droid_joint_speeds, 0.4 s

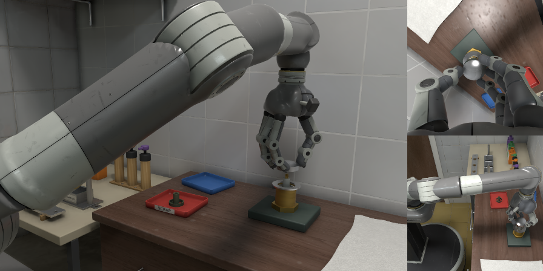R joints 52 53 74 66 -87 114 -166, 674 -186 147, -1 0 -100, -75 66 1, 48, tips 0 -38 175, 30 16 178, 0 33 178, -30 15 178. Torso joints 608. Base. Camera -94 -497 369, 80 57 -20, 58 -81 1

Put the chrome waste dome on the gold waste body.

[0.00, 0.02, 0.00, 0.02, 0.00, -0.03, 0.03, 0.78, 0.000, 0.000, 0.000, 0.000, 0.000, 0.000, 0.000, 0.000, 0.000, 0.000, 0.000, 0.000, 0.000, 0.000, 0.000, 0.000]
